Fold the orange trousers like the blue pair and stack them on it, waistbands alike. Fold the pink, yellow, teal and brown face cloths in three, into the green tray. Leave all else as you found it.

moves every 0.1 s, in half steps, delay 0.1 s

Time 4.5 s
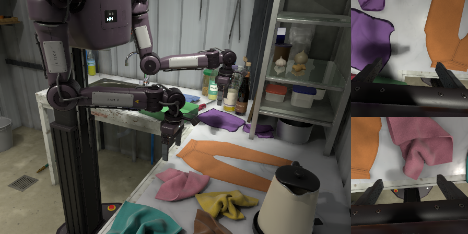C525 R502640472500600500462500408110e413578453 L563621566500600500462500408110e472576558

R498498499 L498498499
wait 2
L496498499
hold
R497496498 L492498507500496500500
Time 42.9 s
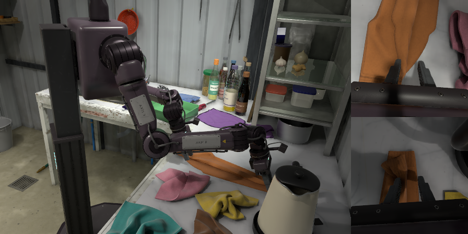C525 R597664456540590484462500408034e487617449 L521664500537591484461499408034e449612576

R487496480 L489494481
R491492483 L491492483
R493490489 L493492487
R495494494
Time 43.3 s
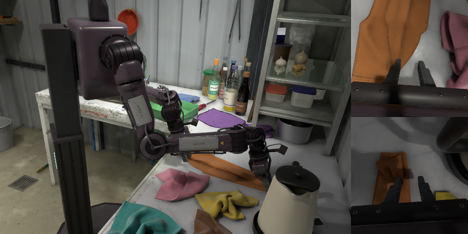C525 R595662453540590484462500408034e485618449 L520663496537591484461499408034e449612574

hold
hold
hold
hold
Le513490503
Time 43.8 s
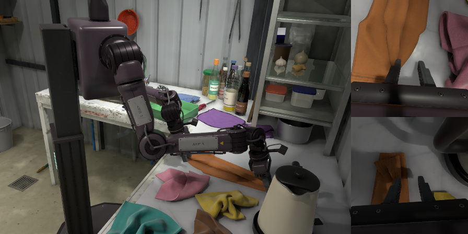C525 R595663452539590484462500408034e485618449 L520663496537591484461499408034e449612574

L497498500e531476509
Le543464513
Le547458514
L497498500e549454512
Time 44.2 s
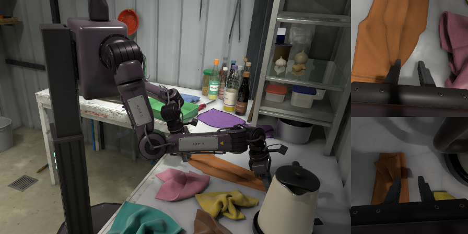C525 R595663452540590484462500408034e485617449 L520663496538591484461499408034e457605577

Le547452508
Le545448507
Le545444504
Le543440500
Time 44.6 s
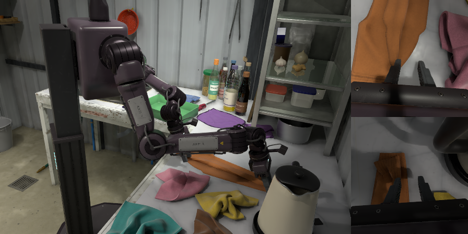C525 R595663452540590484462500408034e485618449 L520663496537591484461500408034e467594579

R496490505 L498492503500500500500e536444500
R493472509500500503500 L500476510e521462506
R490456513502500504500 L501462516e510480510
R491448515502500504500 L501456518e506486512
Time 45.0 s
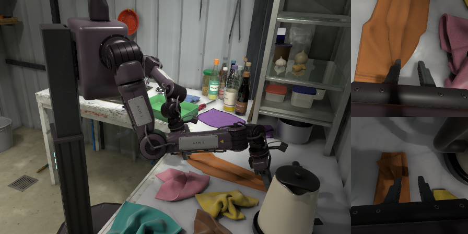C525 R594657454538591484462500408034e485618451 L520658498538591484461500408034e472585581

R485452519501500506500 L505460526
R474462528502502507500 L512472550
R462472536502502507500 L518482572502500501500e497478553
R455474541502500507500 L520484582e495472559
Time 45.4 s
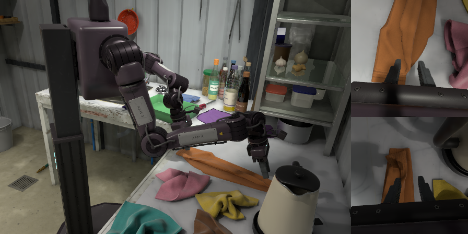C525 R589649460534593485461500408034e485620458 L523652508537592484461500408034e472582590

R455474541502500507500 L520486582500500503500e489476560
R457476540502500507500 L519486580
R455476539502500507500 L519486580
R455474539502500507500 L520486582502500501500
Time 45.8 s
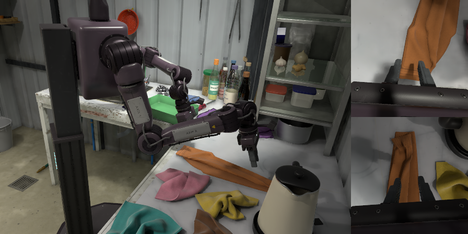C525 R580644469529595487461499408034e481622466 L528649526536592484461499408034e468578603

R457474540502500507500 L519486580
R457474540504500508500 L519486580502500501500
R462478536 L518486572
R480486520 L509492540
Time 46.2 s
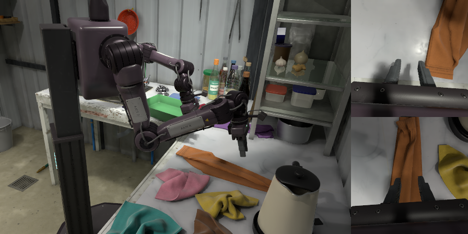C525 R571639477525596489461500408034e477623472 L532646544535592485461500408034e463575613

R492496504502500501500 L500498510
hold
hold
hold
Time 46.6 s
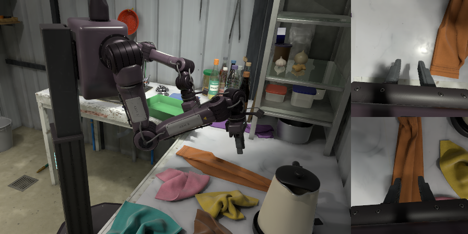C525 R570638477524597490461500408034e477623473 L533646545535593485461500408034e463574613

hold
R499498502 L498500503
hold
hold
R479520517494504505536
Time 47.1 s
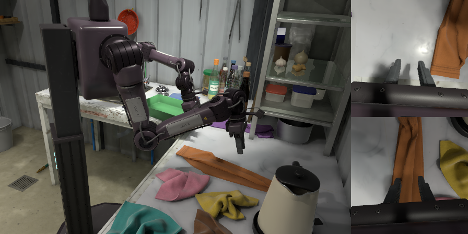C525 R570638478524597490461500408034e477623473 L533646545535593485461500408034e462574613

R462542533489506511500
R455552539487508513500
R455550539487508513500
R455550539487508513500
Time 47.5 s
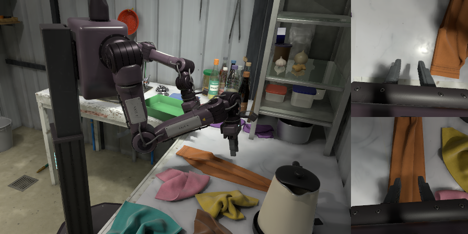C525 R563648484516597481457489410044e474624467 L533646545535593485461500408034e462575613

R459548537489508511500
R473540522
R489530507499502502500
R494526501
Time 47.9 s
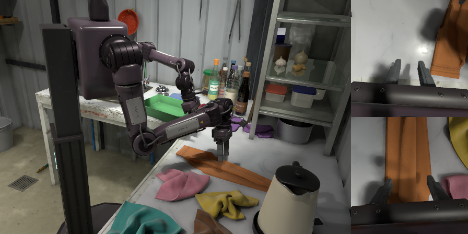C525 R556658490508596474454480413070e474624464 L533646545535593485461500408034e463575613

R496526499
R496526499
R496524499
R493514492
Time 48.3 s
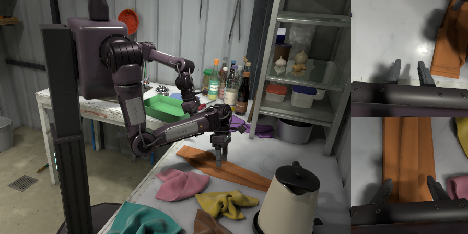C525 R556664490508596474454480413070e473624462 L533646545535593485461500408034e463574613

R491502485
R491498483
R489498484
R488498483
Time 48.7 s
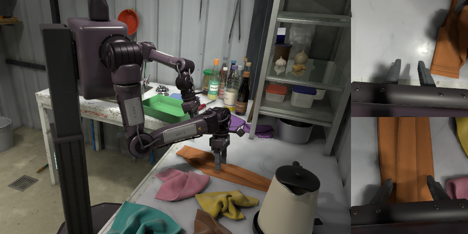C525 R554665487508596474454481413070e470624460 L533646545535593485461500408034e463575613

R489498481
R491498483
R489498484
R488498483
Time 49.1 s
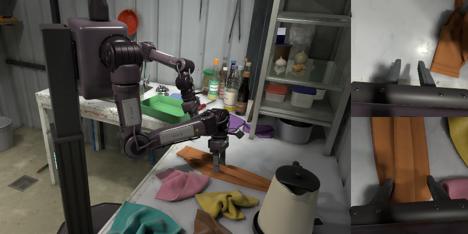C525 R553665483508596474454481413070e467624459 L533646545535593485461500408034e463575613

R489498484
R495498491
hold
hold
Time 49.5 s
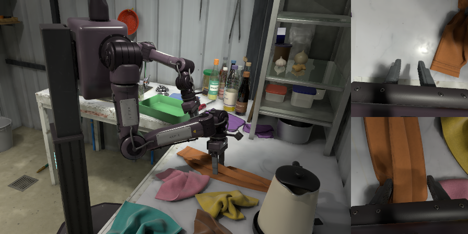C525 R551665480508596474454481413070e466624458 L533646545535593485461500408034e463575613

hold
hold
R503498510
R507498521
R509498525
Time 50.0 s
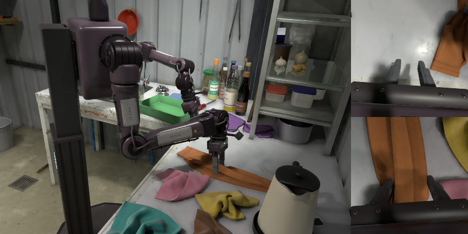C525 R552665483508596474454481413070e467624459 L533646545535593485461500408034e463575613

R509498525
R509498525
R509498525
R509500525
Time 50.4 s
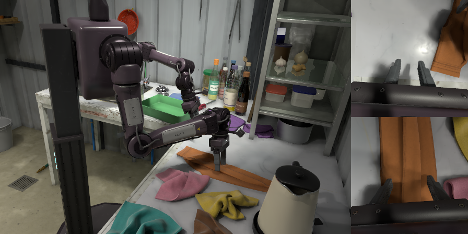C525 R555665488508596474454480413070e472624461 L533646545535593485461500408034e463575613

R508498522
R503492515
R501488506
R497490500
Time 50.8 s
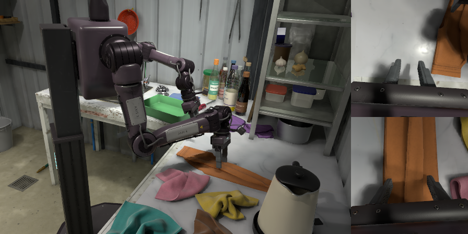C525 R556664491508596474454480413070e474624462 L533646545535593485461500408034e463575613

hold
R497498500
hold
R497498500
R494498495
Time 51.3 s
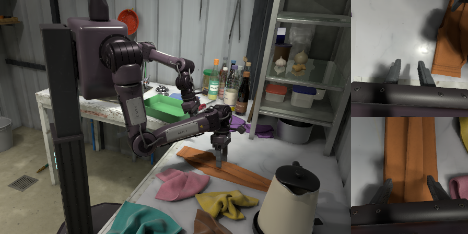C525 R556664491508596474454481413070e474624462 L533646545535593485461500408034e463574613

R491500488
R490502487
R490500487e493502502
R489498484
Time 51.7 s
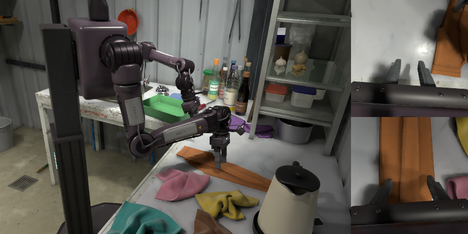C525 R555664488508596474454481413070e471624462 L533646545535593485461500408034e463575613

R488498483
R489498481
R489498481
R489500481
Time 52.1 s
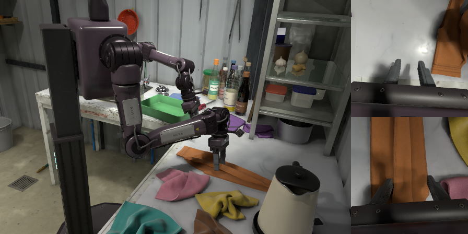C525 R552664484508596474454481413070e468624460 L533646545535593485461500408034e463575613

R489498481
R489498481
R488498483
R489498484
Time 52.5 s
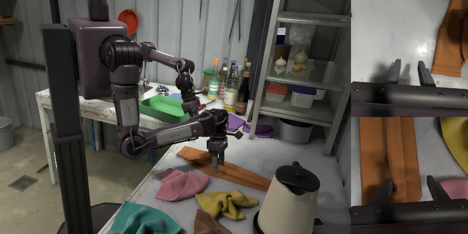C525 R551664480508596474454481413070e465624459 L533646545535593485461500408034e463575613

R489498484
R493498489
hold
R497498500
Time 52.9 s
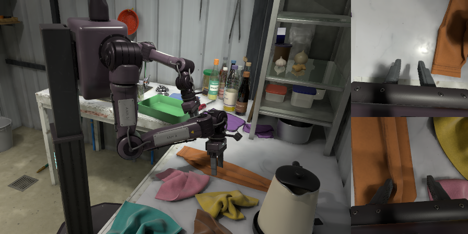C525 R549664478508596474454481413070e463625458 L533646545535593485461500408034e463575613

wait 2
R495498496
R491498488
R489498484
R489498484
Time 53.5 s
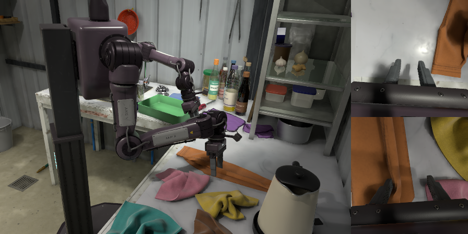C525 R548664475508596474454481413070e461625458 L533646545535593485461500408034e463575613

R489498484
R489498484
R491496485
R491496485
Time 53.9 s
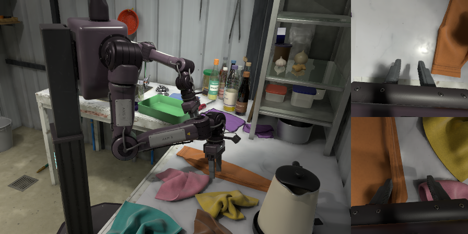C525 R547664472508596474454481413070e459624457 L533646545535593485461500408034e463575613

R489498484
R489498484
R493498489
hold
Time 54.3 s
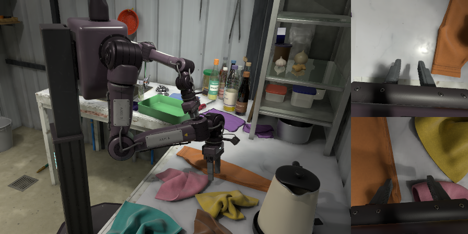C525 R545664469508596474454481413070e456624456 L533646545535593485461500408034e463575613

hold
hold
R509464502
R524434501
R550448498504498498500
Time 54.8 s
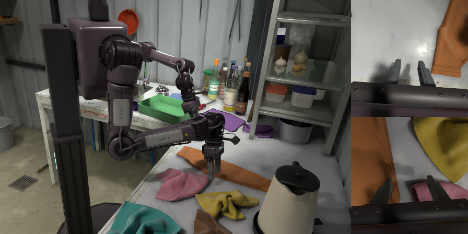C525 R547659469508596474454481413070e460625460 L533646545535593485461500408034e463575613

R572476492506496495500
R581488490508494496500
R583490488508494496500
R583488491508496493500
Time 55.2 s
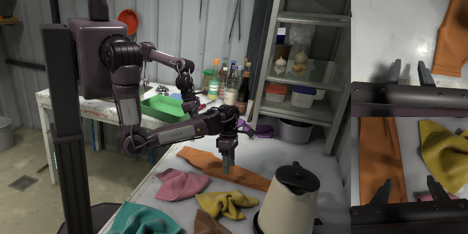C525 R563653467511597480457486411070e474624464 L533646545535593485461500408034e463575613

R581486490509496492500
R581486490509496492500
R583488491508494493500
R581488490508494493500
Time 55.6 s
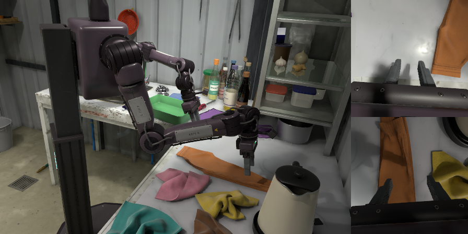C525 R582651465516598487459494409070e489619465 L533646545535593485461500408034e462575613

R576488490508496493500
R545492494
hold
R497496500501500498500
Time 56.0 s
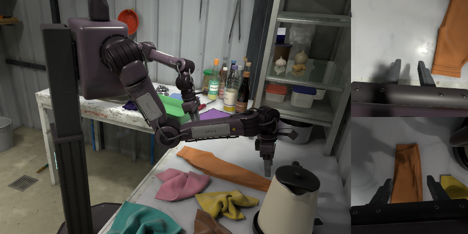C525 R596650463519598491461499408070e497615465 L533646545535593485461500408034e462575613

hold
hold
hold
hold
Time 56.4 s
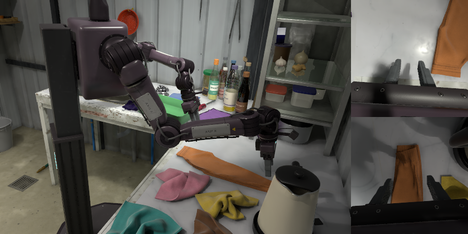C525 R595650463519598492461500408070e497615465 L533646545535593485461500408034e462575613

R497502500 L497502500
R497516500e507514498 L497516500e505512496
R497530500e507532498 L497532500e505528496
R497536500e506538499 L499538502499500502500e504540498
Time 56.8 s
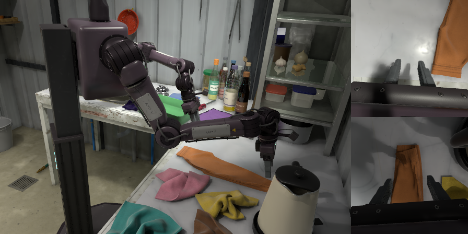C525 R595653463519598492461500408070e498618465 L533649545535593485461500408034e463578613

R498530503e506532499 L499530502e502534497
R496516502e504518498 L497516500e501520498
hold
hold
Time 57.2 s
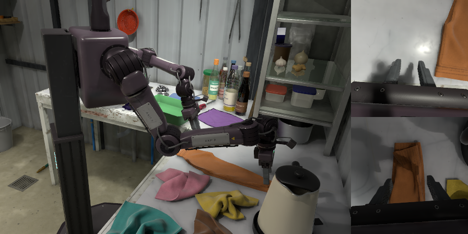C525 R596658463519598492461500408070e498623465 L533655545534593485461499408034e463582613

hold
hold
R500500500500502500473
R503498500503514500500
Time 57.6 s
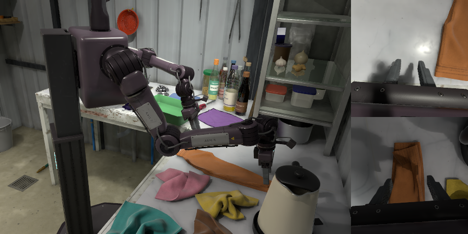C525 R595659463519598492461500408070e498623465 L533655545534593485461499408034e463582613

R504498498504526501500
R507498498506532502500
R508498499506534502500
R507498498504532501500
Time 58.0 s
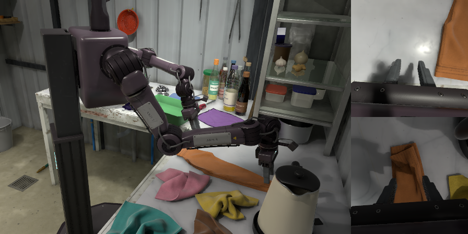C525 R597659463516598492443503418043e500621465 L533655545534593485461499408034e463582613

R507500498504532501500
R507498498507534501500
R507498498507534501500
R506498499506532502500
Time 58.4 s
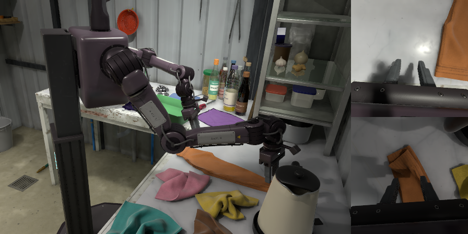C525 R599659462513599493424505435043e503619465 L533655545534593485461499408034e463582613

R507498501506532502500
R508500499506532502500
R507498498506532499500
R507498498506532499500
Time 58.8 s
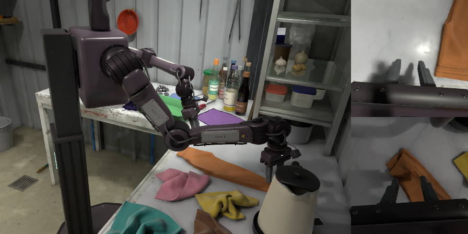C525 R602659461509599495410506456043e506617466 L533655545534593485461499408034e463582613

R507498498506532502500
R508498496503534502500
R508502493503536502500
R508504493503536502500
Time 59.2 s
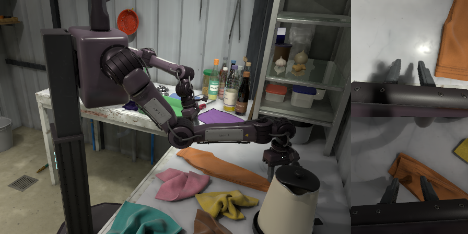C525 R604660461507600496402506481043e510614466 L533655545534593485461499408034e463582613

R508504493503536502500
R509502495503536502500
R511500493503538502500
R509502492503538502500
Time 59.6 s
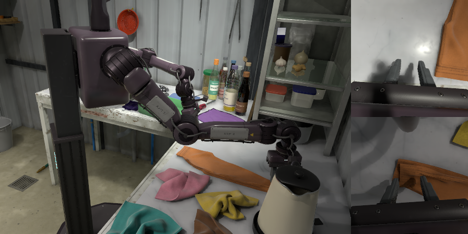C525 R607661459503600498401503510043e515609466 L533655545534593485461499408034e463582613

R508502493503536502500
R508502493503536502500
R508502493502534501500
R502508497502520501500
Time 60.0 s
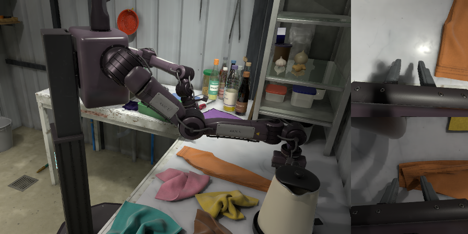C525 R609663457501600500408501538043e519603467 L533655545534593485461499408034e463582613

R497512500500506500500
R496514502
R496514502
R496514502
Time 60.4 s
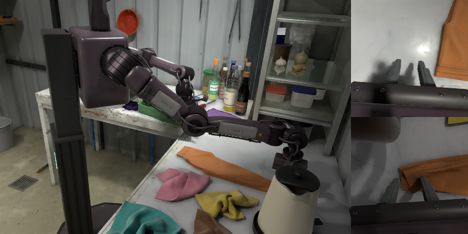C525 R610666457500600500410500543043e520602467 L533655545534593485461499408034e463582613

R494514501
hold
R494502501
hold
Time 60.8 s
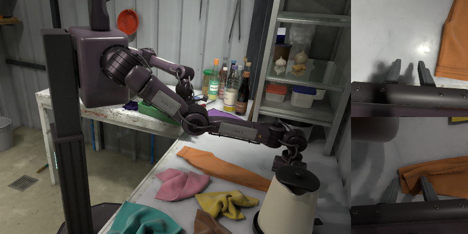C525 R610668457500600500410500543043e520601467 L533655545534593485461499408034e463582613

hold
R493502502500500500497
R490502503
R490502503
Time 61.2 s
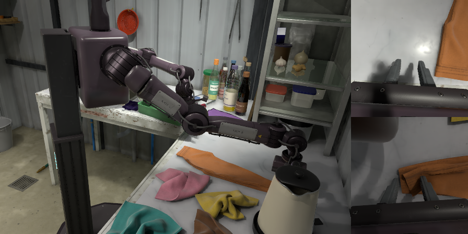C525 R610668457500600500410500544043e520602467 L533655545534593485461499408034e463582613

R488502503
R488502503
R490502503500498500497
R490502503
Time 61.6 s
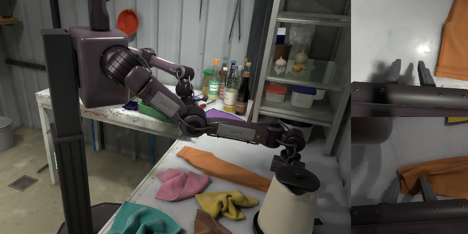C525 R608668457500600500410500543037e519604467 L533655545534593485461499408034e463582613

R490502503498500499497
R488502503
R488502503500500500497
hold
